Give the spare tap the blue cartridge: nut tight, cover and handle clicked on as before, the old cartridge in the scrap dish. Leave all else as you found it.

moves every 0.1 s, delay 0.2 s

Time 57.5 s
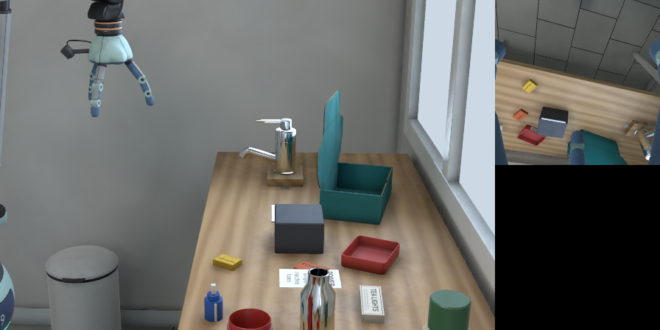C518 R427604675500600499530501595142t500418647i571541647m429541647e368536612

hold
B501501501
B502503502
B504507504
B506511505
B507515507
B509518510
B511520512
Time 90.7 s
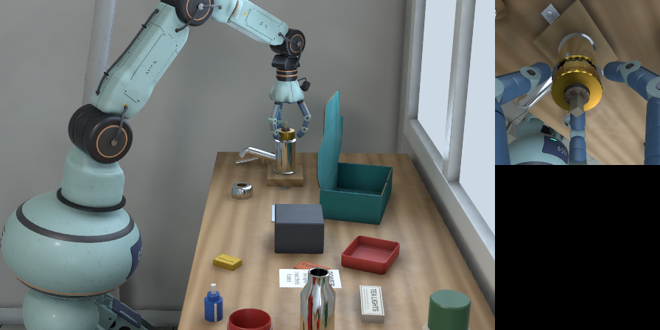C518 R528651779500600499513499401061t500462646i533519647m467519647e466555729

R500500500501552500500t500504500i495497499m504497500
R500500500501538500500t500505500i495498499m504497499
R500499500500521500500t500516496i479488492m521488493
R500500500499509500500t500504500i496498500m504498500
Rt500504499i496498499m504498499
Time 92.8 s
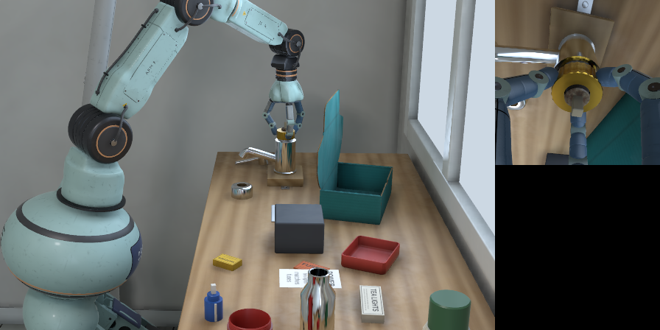C518 R528651780500600500599500484043t500470645i525515645m475516645e466555729

R501499499500445500500
R501499499500445500500
R501499499500445499500
R501499499500445499500
R501499499500445499500
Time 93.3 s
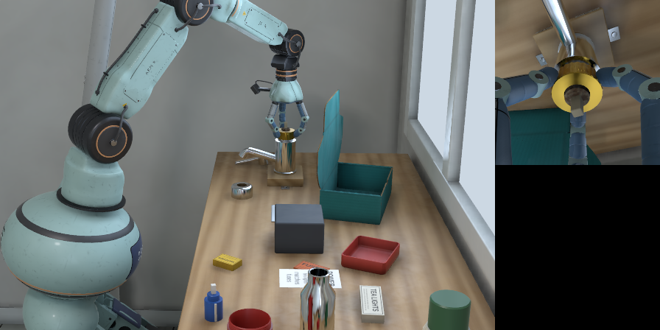C518 R528651780500600500564500577043t500471645i525515645m474516645e466554729

R501499499500445500500
R501499499499445500500
R501499500500445499500
R501499500500445499500
R501499500500446499500
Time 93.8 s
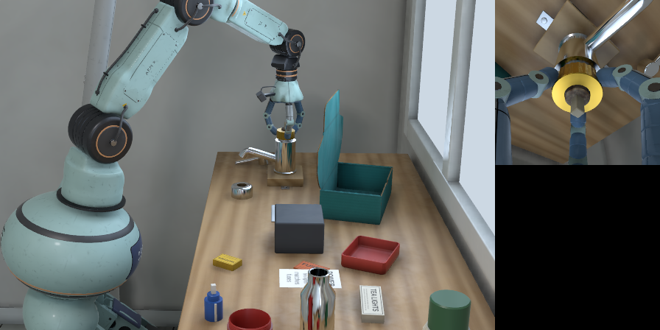C518 R528650779500600500465500594043t500471645i524515645m474516645e466554729

R501499500500445500500
R501499500500445500500
R501499500500445499500
R500499501500445499500
R500499501500447499500t500532484i462478473m538475472
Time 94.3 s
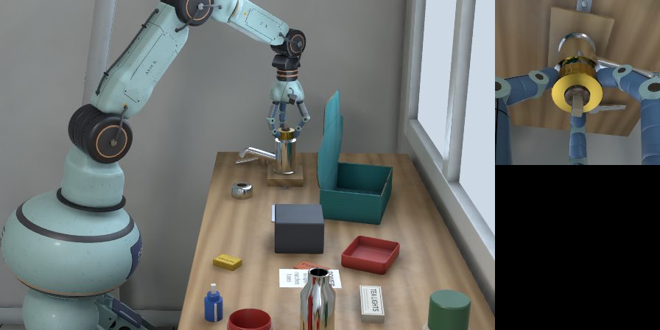C518 R528650779499600500402499518043t500471645i524515645m474516645e466555729

R500499500500462500500t500513495i483490493m517489493
R500499500500479500500t500499500i500500501m500500501
R500499500500491500500t500498500i502501500m498502500
Rt500496500i504502500m497503500
Rt500494500i506503500m496503500
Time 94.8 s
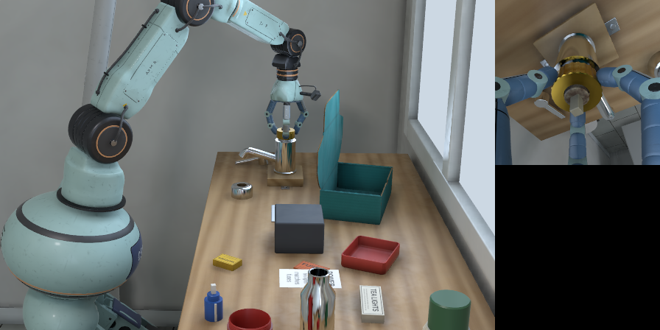C518 R528650779499600500413499451047t500468645i526516646m472516646e466555729

Rt500494501i507503501m496502501
R500500500500502500500t500497501i505502501
R500500500500518500500
R500501500500537500500m499500500
R500500500500546500500
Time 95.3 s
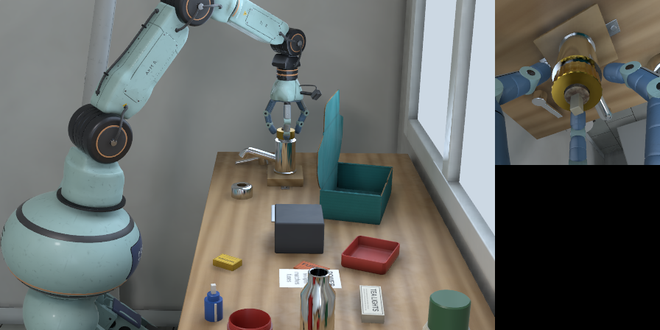C518 R528650779499600500411499454060t500462646i533519647m468519647e466555729

R500500500500547500500
R500500500500546500500
R500500500501547500500
R500500500501547500500
R500500500500547501500
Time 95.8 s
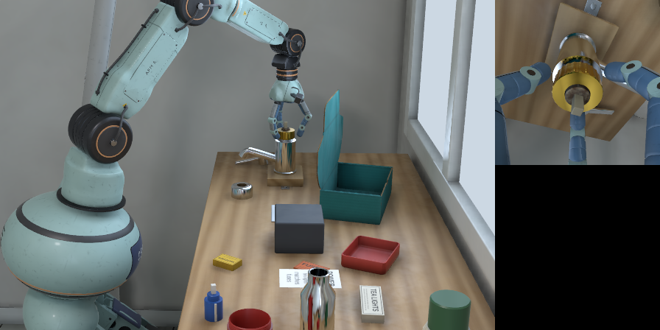C518 R528650779500600500407500537061t500462646i533519647m467519647e466554728

R500500500500547501500
R500500500500545500500t500504500i496497500m504497500
R500500500500533500500t500505500i496497499m504497499
R500500500500519500500t500516495i479488492m521488492
R500500500500509500500t500504500i496498500m504498500
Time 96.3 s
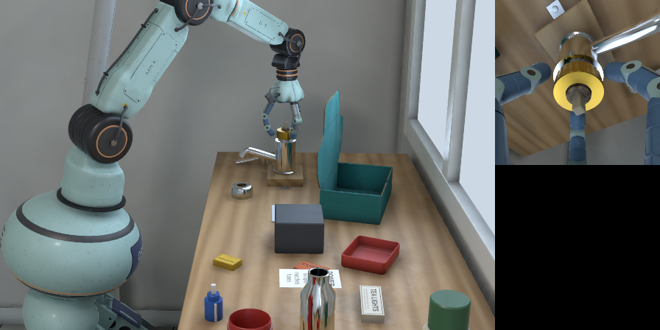C518 R528650779500600501468500595057t500464646i532518647m469518647e466554728

R500500500t500499501m500500501
Rt500516495i478488491m520488492
Rt500532484i460478474m538478474
R500501500500497500500t500540475i453473460m546473460
R500500500500482500500t500538476i454474461m544474462
